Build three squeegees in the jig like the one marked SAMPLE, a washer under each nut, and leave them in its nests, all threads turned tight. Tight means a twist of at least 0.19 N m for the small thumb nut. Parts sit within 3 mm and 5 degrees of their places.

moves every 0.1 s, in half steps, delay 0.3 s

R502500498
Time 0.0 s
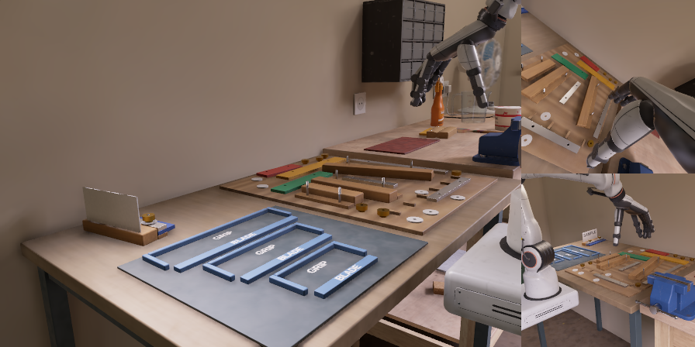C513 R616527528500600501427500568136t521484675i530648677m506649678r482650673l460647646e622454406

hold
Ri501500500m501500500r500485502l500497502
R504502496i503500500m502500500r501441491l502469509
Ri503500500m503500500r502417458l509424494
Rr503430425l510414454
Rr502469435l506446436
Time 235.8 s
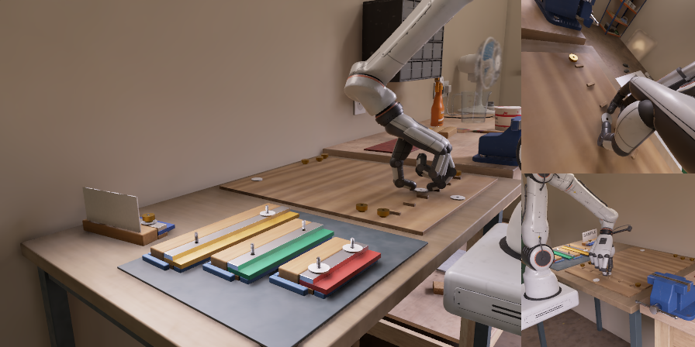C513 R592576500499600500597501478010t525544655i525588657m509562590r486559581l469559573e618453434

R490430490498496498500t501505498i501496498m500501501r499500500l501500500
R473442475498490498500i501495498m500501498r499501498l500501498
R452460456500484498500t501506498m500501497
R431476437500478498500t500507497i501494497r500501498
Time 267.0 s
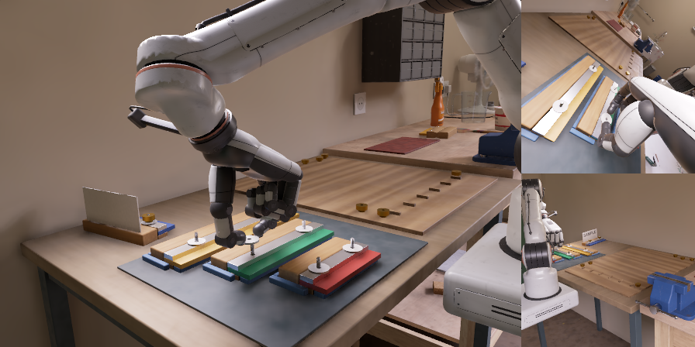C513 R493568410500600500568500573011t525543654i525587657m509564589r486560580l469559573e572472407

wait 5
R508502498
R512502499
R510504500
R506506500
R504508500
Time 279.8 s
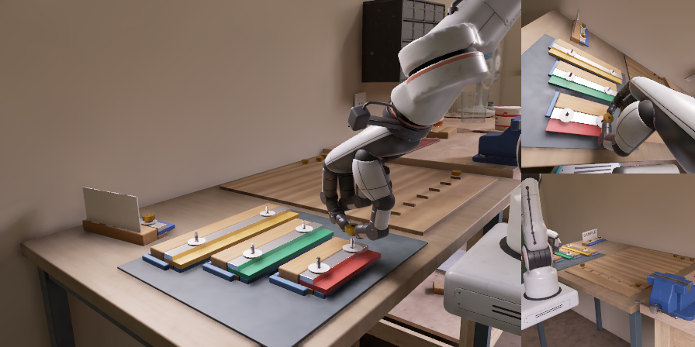C513 R533567412500600500455500589008t524545654i525585656m509564589r486561579l469559572e633452428

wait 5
R502502500
R502504500
R502504500
R502504498
R502506498
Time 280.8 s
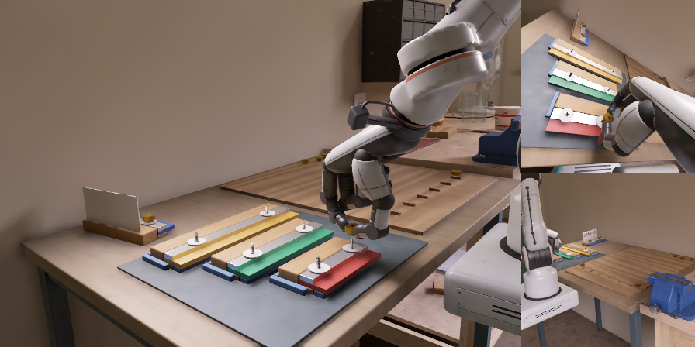C513 R533568412500600500455500589008t524545654i525585656m509564589r486561579l469559572e633452428

R504508498
R504510498
R504510498
R504510498
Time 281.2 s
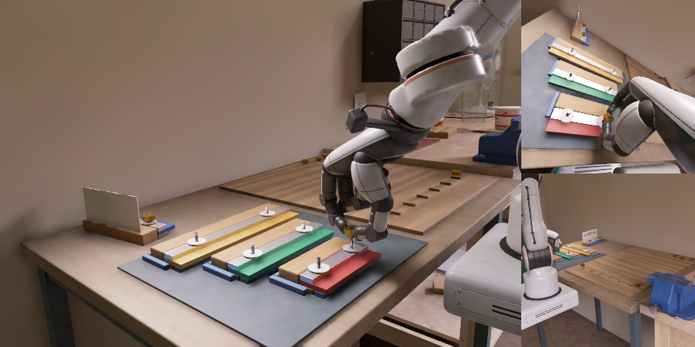C513 R533569412500600500455500589008t524545654i525585656m509564589r486561579l469559572e632452428

R504510500
R504510500
R504510498
hold
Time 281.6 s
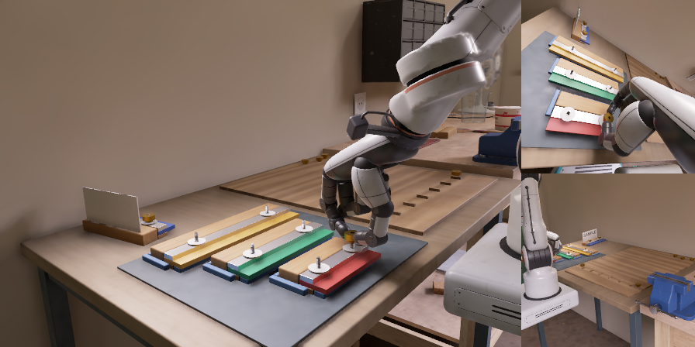C513 R533570412500600500455500589008t524545654i525585656m509564589r486561579l469559572e631452427

R502502498
hold
hold
Ri501494498m500500501r500500501
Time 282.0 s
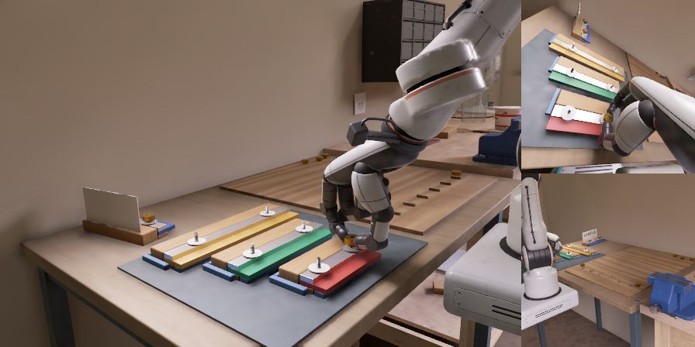C513 R533572412500600500455500589008t524545654i525585656m509564589r486561579l469559572e630452427

Rt500499499i500501499m500500502r500499502l500499502
Rt500495500i500505500m500499504r500499503l500499503
Rt497496500i503504500m500499504r500499503
Rt491499500i508501500m500500503r500500503l501500502
Rt487503500i512497500m500500503l501500502
Rt488506500i512494500r500500502
Rt493506500i506494500m500500502r500499502l501499502
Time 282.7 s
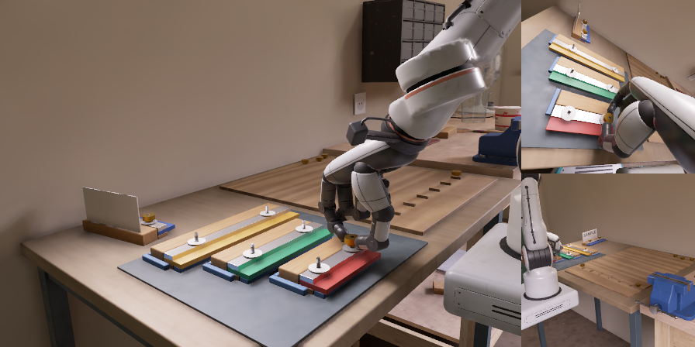C513 R532572412500600500455500589013t522541654i527589656m509563593r486560583l468558575e630452427

Rt501508499i500493498m500500502
Rt505509498i495492497
Rt506509498i495492497r500500501l500500501
Rt506505499i496494498m500500501
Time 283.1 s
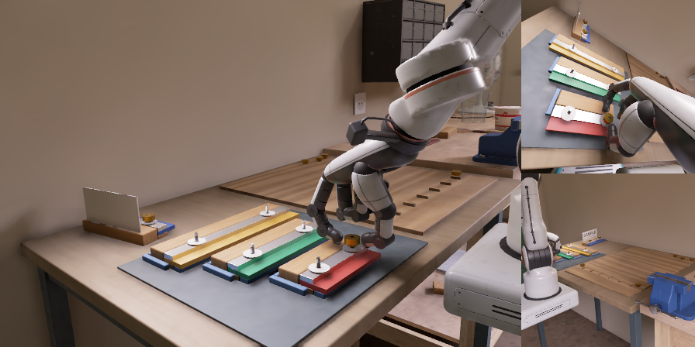C513 R532572412500600500455500589005t509547654i540583656m509563596r486559585l469558577e630452427

Rt507504499i496495498r500500501
Rt508504498i496496497
Rt509504498i495496497r500500501
Rt509504497i494496497l501500501
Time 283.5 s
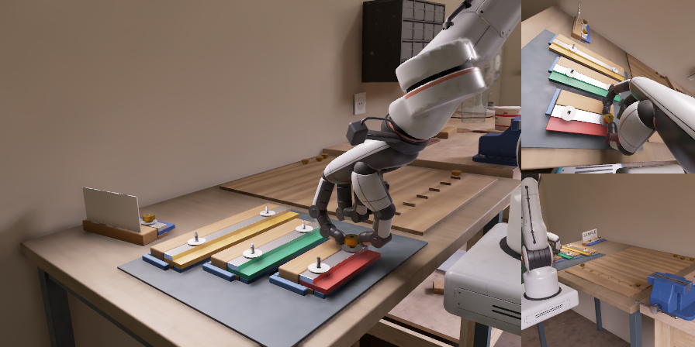C513 R532572412500600500455500589000t511550655i537580656m509563598r486559587l469557578e630452427

Rt509505497i494495497
Rt509506497i495495497m500500501
Rt508507497i496494497
hold
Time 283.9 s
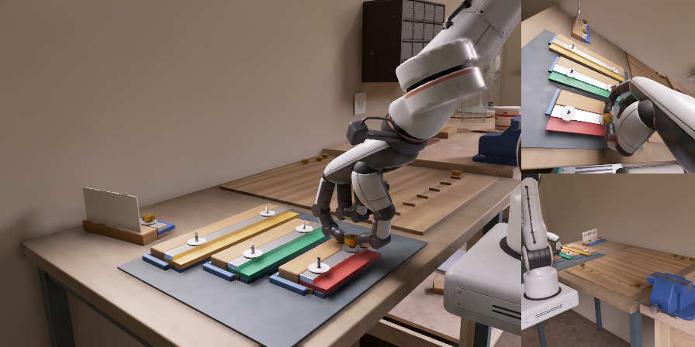C513 R533572412500600500455500589005t517547655i531583657m509563598r486559588l469557579e630452427

Rt503498500i499502500
Rt501496500i500505500
Rt499496500i502504500
Rt494498500i506502500
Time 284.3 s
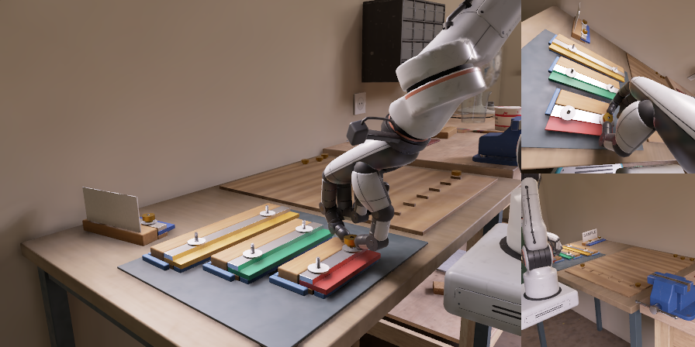C513 R533572412500600500455500589008t523545655i525584656m509563599r486559588l470557579e630452427

Rt489502500i511498500
Rt487505500i512495500
Rt490507499i508494499
Rt497507499i502493499
